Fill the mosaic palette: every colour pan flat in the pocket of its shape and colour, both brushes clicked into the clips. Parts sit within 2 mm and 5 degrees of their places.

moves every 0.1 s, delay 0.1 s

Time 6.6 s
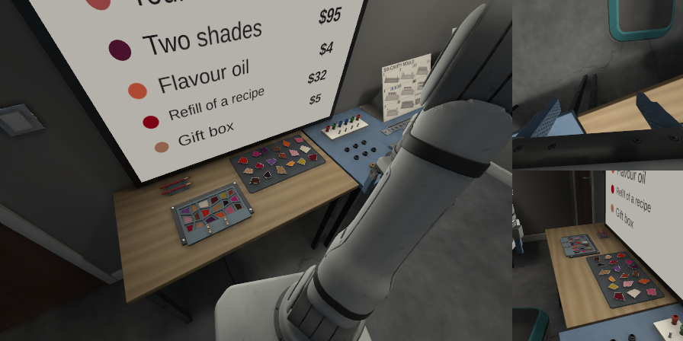C548 R602641358500600500401500483110e557523302

hold
B504500500
B513500500
B525500500
B535500500
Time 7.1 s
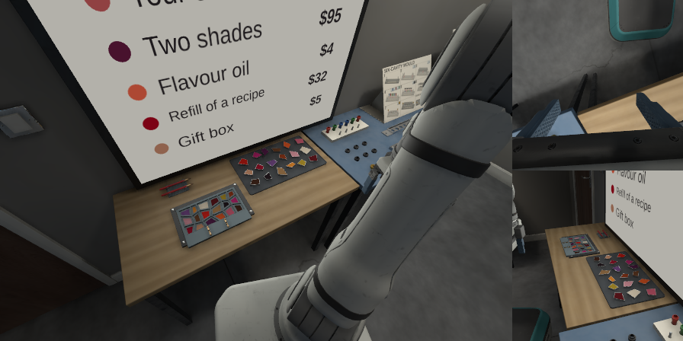C548 R602641358500600500401500483110e557523302

B541500500
B543500500
B540500501
B532500501
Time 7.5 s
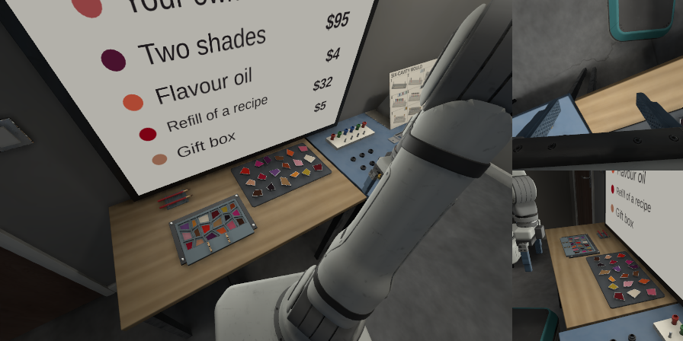C548 R602641358500600500401500483110e557523300

B521500501
hold
hold
hold
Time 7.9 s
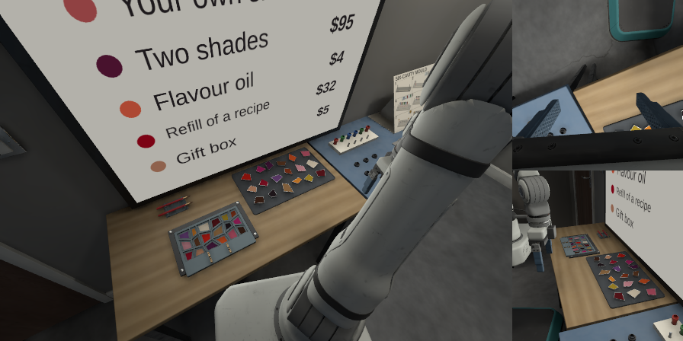C548 R602641358500600500401500483110e557523302

R492503512500501500460 B500500500
R483507526500502500460
R474510540500503500460
R470512548500503500460
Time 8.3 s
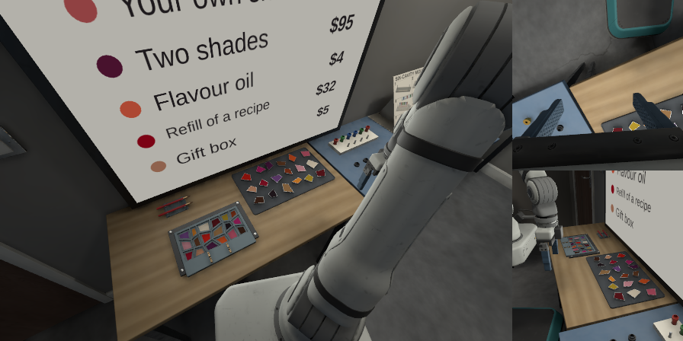C548 R596643367500600500401500486091e556525308

R467514553500504500460
R466515553501504500467
R466515553501504500500
R466515552501504500500
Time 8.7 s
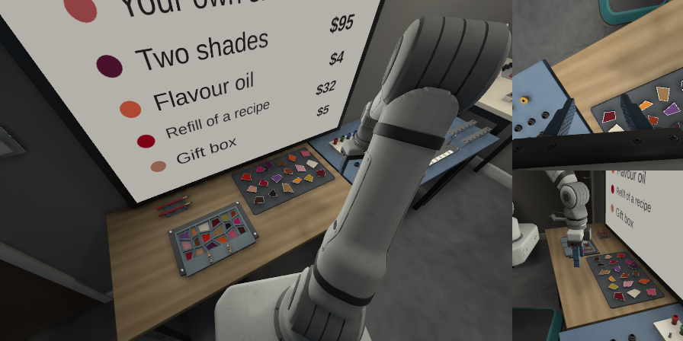C548 R584648385500600500400500490060e555529318

R467516553500504500500
R467516553501504500500
R467517553501504500500
R467518552501504501500
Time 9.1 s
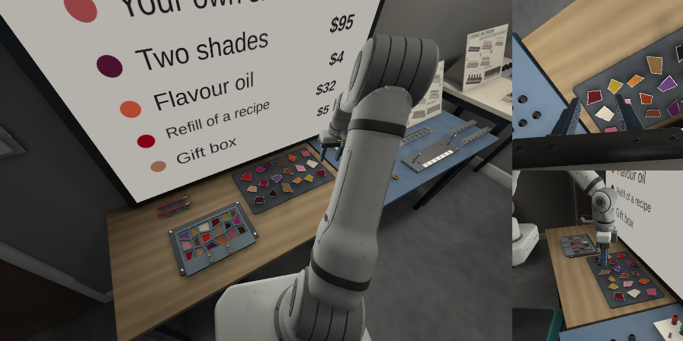C548 R571655406501600500400501496049e551538334

R467520552501504501500
R468521551501504500500
R468523550501504500500
R470525547501504500500
